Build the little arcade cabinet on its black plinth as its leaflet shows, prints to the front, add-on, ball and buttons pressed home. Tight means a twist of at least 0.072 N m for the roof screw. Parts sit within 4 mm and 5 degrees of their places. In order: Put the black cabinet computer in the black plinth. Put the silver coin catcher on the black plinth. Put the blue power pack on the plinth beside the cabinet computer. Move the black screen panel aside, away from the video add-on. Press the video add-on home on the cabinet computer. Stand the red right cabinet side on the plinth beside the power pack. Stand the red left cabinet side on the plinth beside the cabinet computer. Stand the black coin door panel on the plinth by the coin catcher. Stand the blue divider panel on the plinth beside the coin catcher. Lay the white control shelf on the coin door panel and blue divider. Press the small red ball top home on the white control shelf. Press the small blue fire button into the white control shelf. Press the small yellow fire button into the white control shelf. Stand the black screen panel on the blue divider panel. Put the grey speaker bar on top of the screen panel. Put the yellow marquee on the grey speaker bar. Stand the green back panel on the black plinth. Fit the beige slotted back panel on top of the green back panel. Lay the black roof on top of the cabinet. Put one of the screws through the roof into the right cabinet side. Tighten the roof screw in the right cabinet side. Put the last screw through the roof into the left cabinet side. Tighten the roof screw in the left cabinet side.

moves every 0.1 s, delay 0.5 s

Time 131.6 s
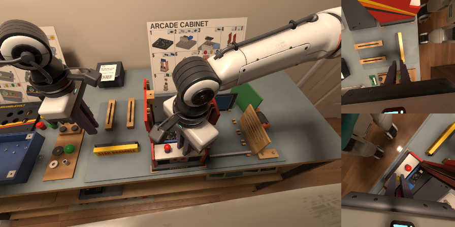C553 R509607296500600500441500581014e581523309 L442600309501600500510500401012e382516266 E492554

R500504500500500500508e498499500
hold
hold
hold
hold
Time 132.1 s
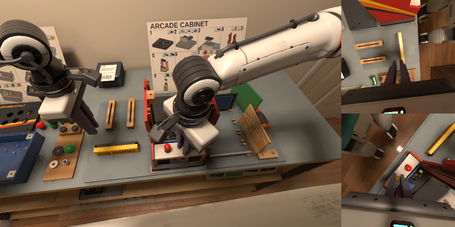C553 R509607296500600500441500581014e581523309 L442600309501600500510500401012e382516266 E492554

R499497501
R499478502
R498460507500501500500
R494461520500503500500
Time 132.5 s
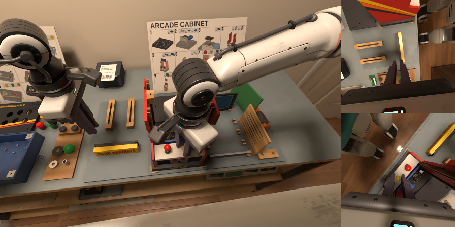C553 R509608296500600500441500581022e581522309 L442600309501600500510500401012e382516266 E492554

R490473535499505500500
R489486546499507500500e490494501
R490494551500508500510
R496497552501509500500
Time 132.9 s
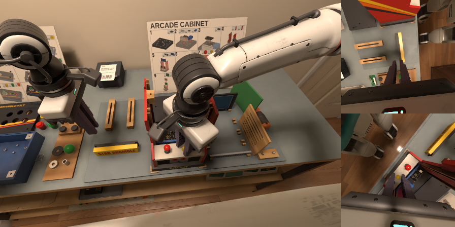C553 R509604296500600500441500581022e581520309 L442600309501600500511500401012e382516266 E492554

R504498552501510500500
R513499550501511500500
R521500546501512500500e506502499
R531501540501512500500e513501497
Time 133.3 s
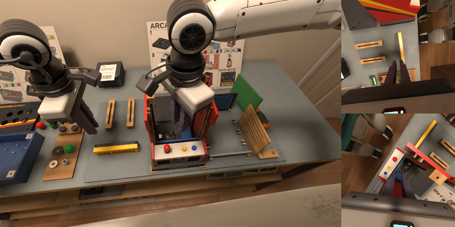C553 R506591310500600499447501585022e580515308 L442600309500600500511500401012e382516266 E492554

R539502535501511500500e520503495
R545506526501511500500e527505492
R549509518501510500500e532506489
R550511511501508500500e533506487
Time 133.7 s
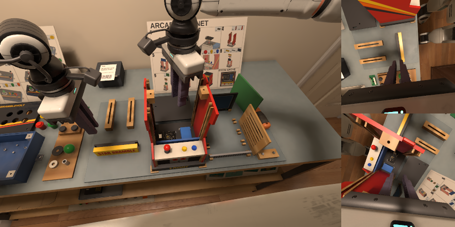C553 R507590332500600499460501592032e578517309 L442599309500600500510500401012e382516266 E492554

R548514506500507500500e530507487
R536518503500505499500
R522520501500503499500
R512516500
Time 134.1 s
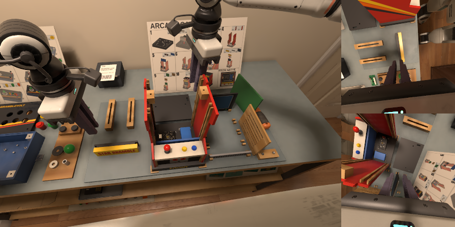C553 R523591348500600499477501597032e586518307 L442600309501600500510500401012e382516266 E492554

R508510500500501500500
R504505500
hold
hold
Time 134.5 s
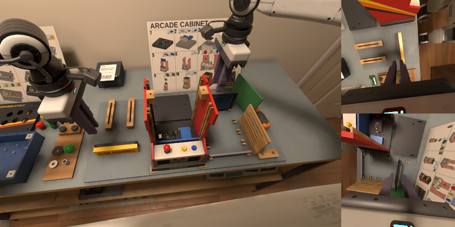C553 R543597351499600500488500599032e599522302 L442599309501600500510500401012e382516266 E492554

R499492500500510500500
R500485500500520500500
R500489500500526500500
R501497500500531499500e499496500
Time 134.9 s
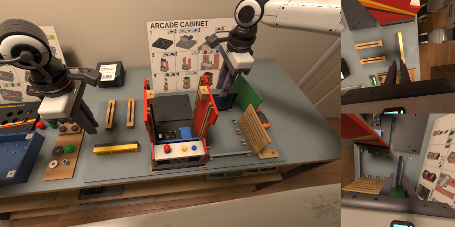C553 R547602351500600499489500599032e601524301 L442600309501600500511500401012e382516266 E492554

R501500501500533499500
R500500501499533500500
R500501500499533500500e499497500
R500501500500533500500
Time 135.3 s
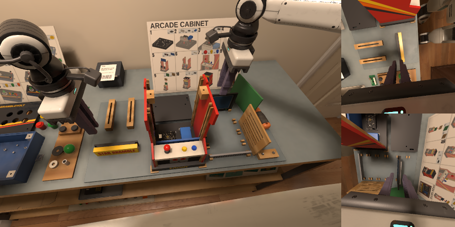C553 R547599351499600500504500600032e602523300 L442600309501600500511500401012e382516266 E492554

R500500500500533500500
R501500500500533500500
R501501500499533500500e499497500
R500501500499533499500
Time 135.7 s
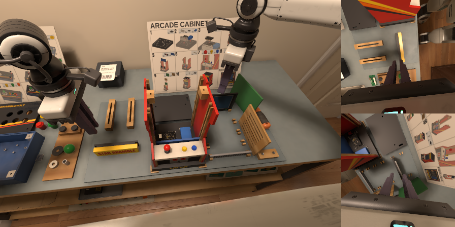C553 R547598352500600499551501586032e601522301 L442600309501600500510500401012e382516266 E492554

R500500501500533499500
R501500500500533500500
R501500500500533500500
R500500500500533500500e499496500
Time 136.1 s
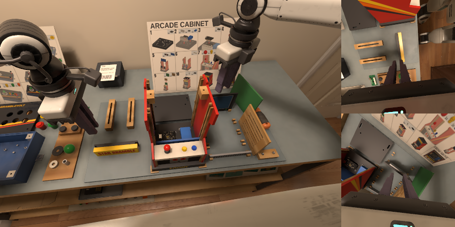C553 R547599352500600499586501551032e601521300 L442600309501600500510500401012e382516266 E492554

R500501500500533499500
R500500500499533499500
R501500500499533500500
R501500501500533500500e499496500
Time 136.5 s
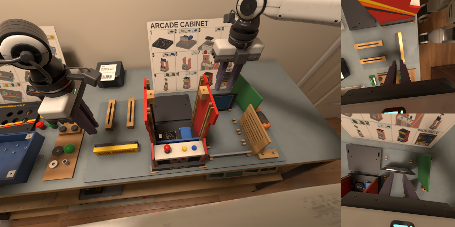C553 R547599352500600499600500502032e601521301 L442600309501600500510500401012e382516266 E492554

R501501500500533499500
R500500500500533499500
R500501500500533499500
R500501500500532499500
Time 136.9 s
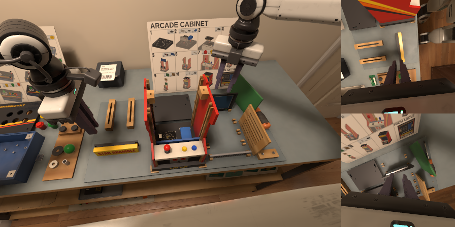C553 R547599352500600498588499453032e600519301 L442600309501600500510500401012e382516266 E492554

R500505500500526500500
R500508500500519500500e499498500
R501507500500513500500e498498501
R500504501500508500500
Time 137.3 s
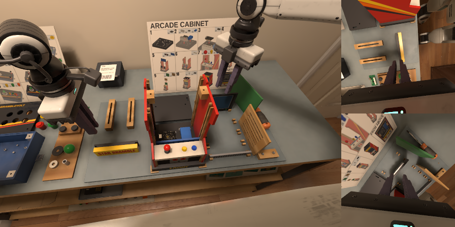C553 R548599352500600498554498416032e600518301 L442600309501600500511500401012e382516266 E492554

hold
R500501500
hold
hold
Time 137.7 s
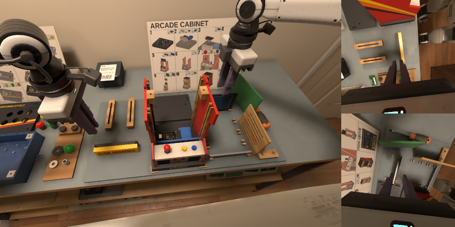C553 R548601352500600497517498402032e599518301 L442600309500600500510500401012e382516266 E492554

R500492500500491500500
R499485500500481500500
R498489500500473500500
R499497500499469500500
R499501500499467500500
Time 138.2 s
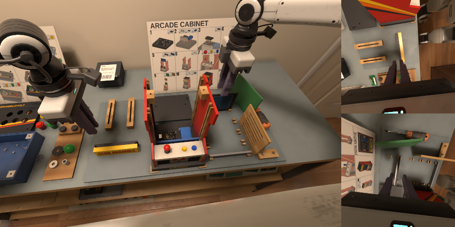C553 R548602352500600497510498401032e599518301 L442600309501600500510500401012e382516266 E492554

R499501499500467500500e499501501
R498500499500467500500
R498500500500467500500
R499501501499467500500e498501501
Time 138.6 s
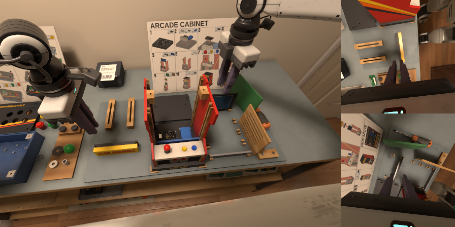C553 R547598352500600498535498406032e599518301 L442600309501600500511500401012e382516266 E492554

R499501500499467500500
R498500500500467501500
R499500500500467501500
R499500500499467500500e498499501
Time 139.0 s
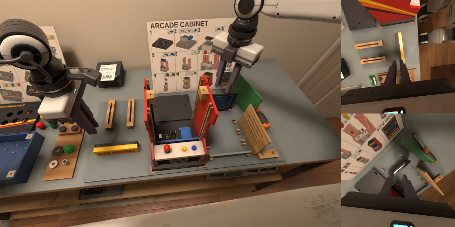C553 R547598352502600498576497435032e599519301 L442600309501600500511500401012e382516266 E492554

R498501500499467500500
R498501500500467501500
R499501499500467501500
R499500500500467501500
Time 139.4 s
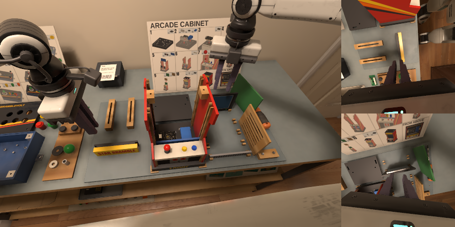C553 R546599352502600498598498480032e598520302 L442599309501600500510500401012e382516266 E492554

R498500501499467501500e498499501
R498501500499467501500
R498500500500466501500
R499500500500466501500
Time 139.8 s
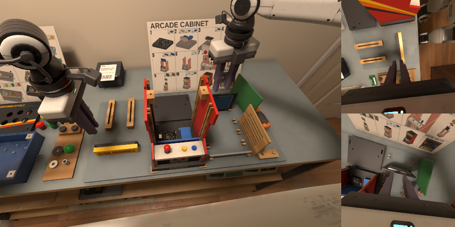C553 R545599352502600498595498531032e598521302 L442600309501600500511500401012e382516266 E492554

R499501500500467501500
R498501500500467501500
R498501500500468501500e499501501
R498504500500474501500
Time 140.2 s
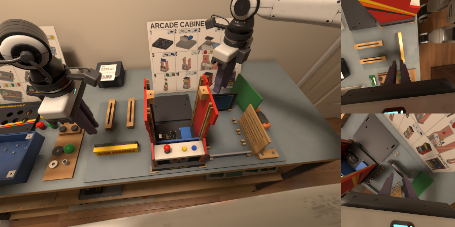C553 R545599352501600498568500573032e598521302 L442600309501600500511500401012e382516266 E492554

R499507500500481500500
R500508500500488500500
R499505500500493500500
R500502500500496500500
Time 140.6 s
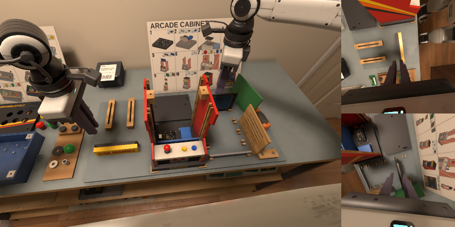C553 R544599352500600499523501597032e599523302 L442600309501600500510500401012e382516266 E492554

hold
hold
hold
R504500499498500500500
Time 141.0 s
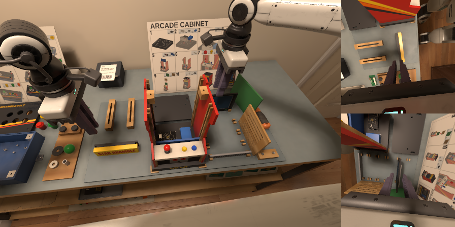C553 R544602352500600499492501600032e598524302 L442600309501600500511500401012e382516266 E492554

R507499499496499500500
R507499500496499500500
R505500501497500500500
hold
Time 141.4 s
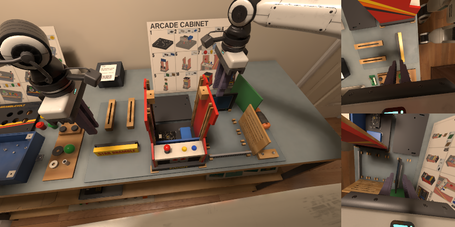C553 R544603352500600499489501599032e598525302 L442600309501600500510500401012e382516266 E492554

hold
hold
R501511499501500500500
R502523499502501500500e503506499
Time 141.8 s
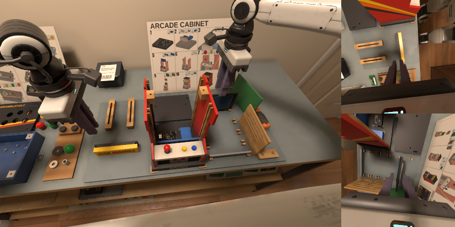C553 R546602352500600494488506599032e598525303 L442600309500600500510500401012e382516266 E492554

R502526500
R501521500
R500515500
R500508500
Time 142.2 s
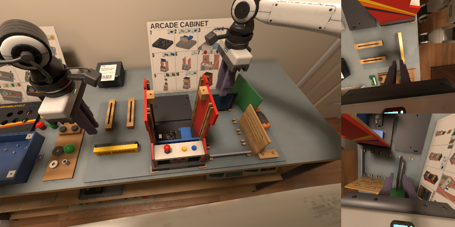C553 R546603352500600493488507599032e598525303 L442600309501600500510500401012e382516266 E492554

R500504500
hold
hold
R500499500500500500468
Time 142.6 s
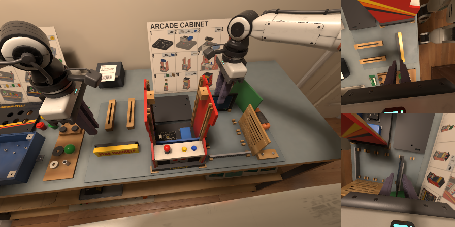C553 R547613351500600494489506599032e598529303 L442600309500600500511500401012e382516266 E492554

hold
hold
hold
hold
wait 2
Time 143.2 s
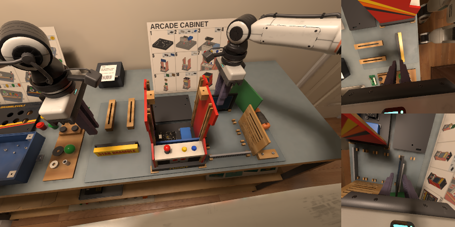C553 R547615351500600495489505599032e598530303 L442600309501600500510500401012e382516266 E492554

hold
R499478496
R497455494
R493446490e501476497
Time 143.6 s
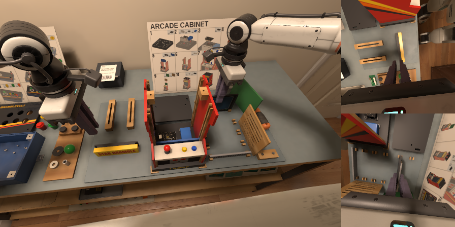C553 R547615352500600496489504599011e598530303 L442600309501600500510500401012e382516266 E492554

R491447490e499474497
R490448490e498477497
R490448489500500500500e497478497
R490448489e495477497
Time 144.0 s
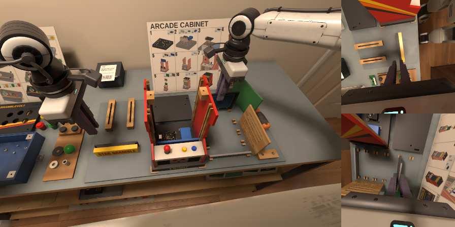C553 R547609351500600495489505599011e599529302 L442600309500600500510500401012e382516266 E492554

R490448489e494478497
R490449489500500500500e492478497
R490449490e491478497
R490449489e489478497
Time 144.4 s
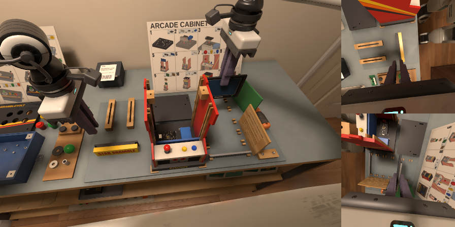C553 R543585347500600495489505599011e599518301 L442600309501600500510500401012e382516266 E492554

R488452487e488478496
R480466478501500500500
R472481469
R467492463501500500500
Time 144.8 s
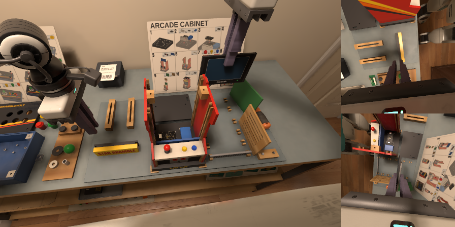C553 R539562342500600496489504599011e597508299 L442599309500600500511500401012e382516266 E492554

R465497461e488488499
R465500461501500501500
R465502462
R468503465501500501500
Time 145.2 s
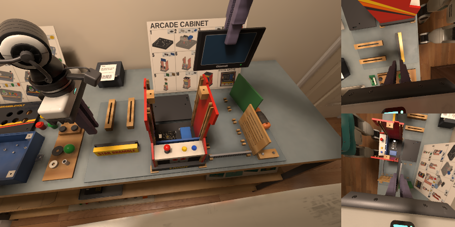C553 R531544334500600497489503599011e592499298 L442600309500600500511500401012e382516266 E492554

R473503471
R481502479e487492499
R488501487
R495500493500501500500
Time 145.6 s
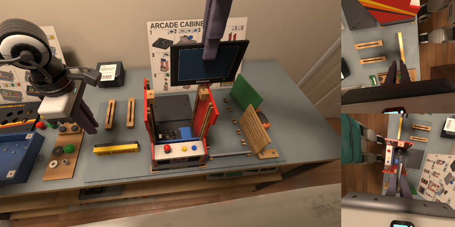C553 R516543317500600499489501599011e587494297 L442600309500600500510500401012e382516266 E492554

hold
hold
R500500501
hold
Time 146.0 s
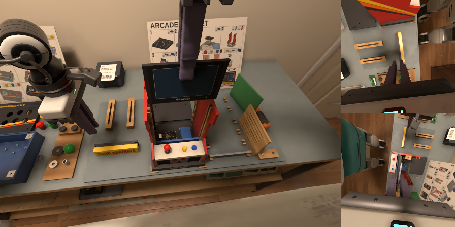C553 R506544305500600500489500599011e580490298 L442600309500600500510500401012e382516266 E492554

hold
hold
hold
hold
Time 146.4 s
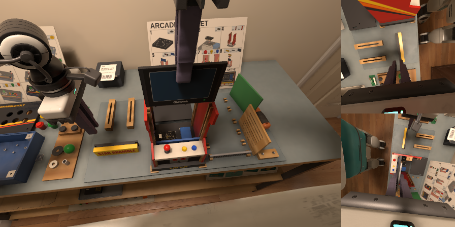C553 R505544304500600500490500599011e579489297 L442600309500600500510500401012e382516266 E492554

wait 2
R500502500500499500500
R501505500
R501508500
R500508500
R500508500
R500507500
R500504500
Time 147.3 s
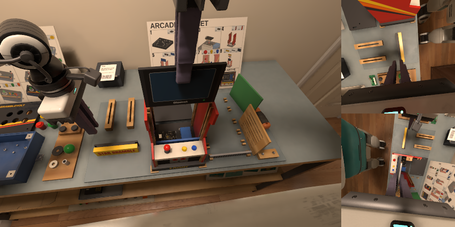C553 R505545304500600500489500599011e579490297 L442600309501600500511500401012e382516266 E492554

hold
hold
R500515499
R500532500
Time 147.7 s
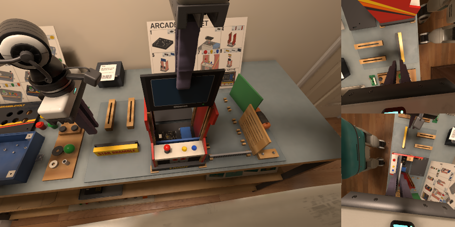C553 R505549304500600500489500599011e580491298 L442600309501600500511500401012e382516266 E492554

R500538500e502513507
R500537500e501512506
R500536499e501514507
R500536500e500514507
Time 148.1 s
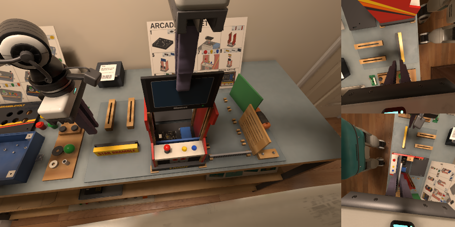C553 R505550304500600500489500599011e580492299 L442600309501600500511500401012e382516266 E492554

R500536500
R500535499
R500531499
R500525500
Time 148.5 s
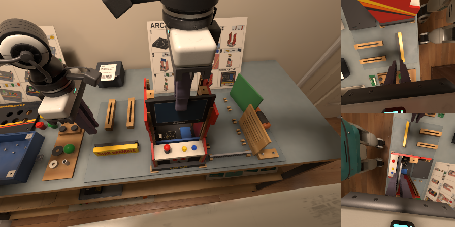C553 R505567304500600500489500599011e580497302 L442599309501600500510500401012e382516266 E492554

R500517500
R500509500
R500503500
hold
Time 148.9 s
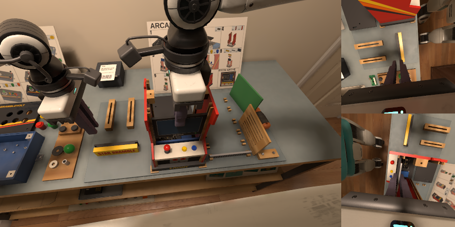C553 R505583304500600500489500599011e580504305 L442600309501600500510500401012e382516266 E492554

hold
R500501500499500500510
R500501500499500500508
R500501499500500500500
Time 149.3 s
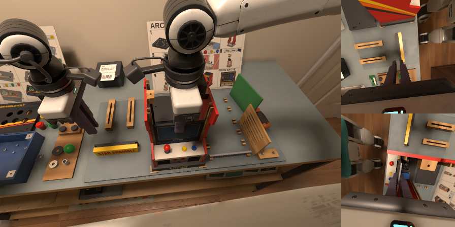C553 R505589304500600500489500599011e579508307 L442600309501600500511500401012e382516266 E492554

hold
R501488500e501492497
R501468500e504483493
R506456500e510480489
R515455499e517483487
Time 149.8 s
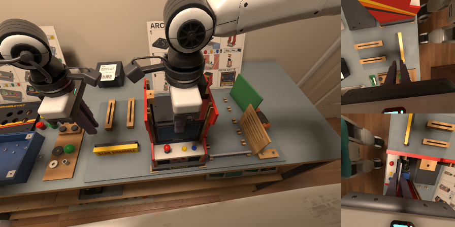C553 R505589304500600499489501599017e579508307 L442600309501600500511500401012e382516266 E492554

R524459498e524486485
R531464497e528490483
R538474496e535497481
R544488496e540505479
